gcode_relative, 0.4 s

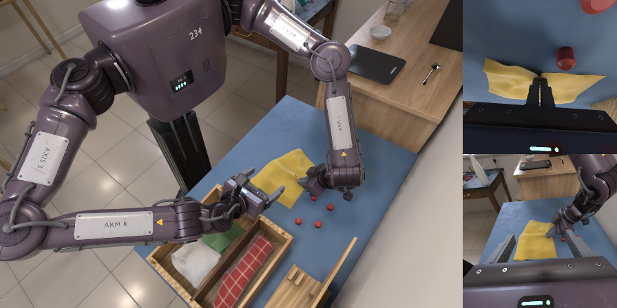R 380 0 225, -9 90 -42, 100 10 0, 91. L 395 172 18, -61 -6 -79, 10 -100 0, 3. Base. Camera 651 -292 901, -48 34 -80, 69 72 -10

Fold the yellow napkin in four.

T1 G91 G1 X0.0 Y0.5 Z0.0
T2 G91 G1 X-2.7 Y-0.2 Z27.0 A-0.2 B-1.8 C0.0 S4.4
